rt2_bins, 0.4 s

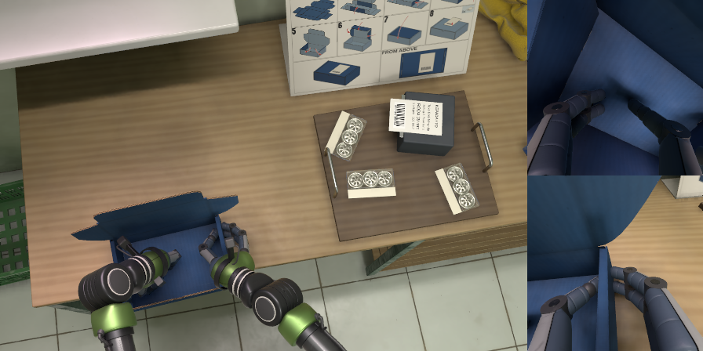R 535 45 37, 80 5 -60, 5 -100 -1, 4, tips 0 -20 142, 12 1 144, -12 1 145. L 472 199 20, 2 -1 -100, 51 -86 2, 31, tips 0 26 146, 12 -22 146, -12 -21 146. Base. Camera 280 0 1354, 27 -4 -96, -17 -98 0

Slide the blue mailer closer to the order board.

0 129 128 131 128 127 128 255 128 128 128 128 128 128 128 128 128 129 130 151 129 126 126 171 128 126 129 128 127 129 128 127 129 128 128 128
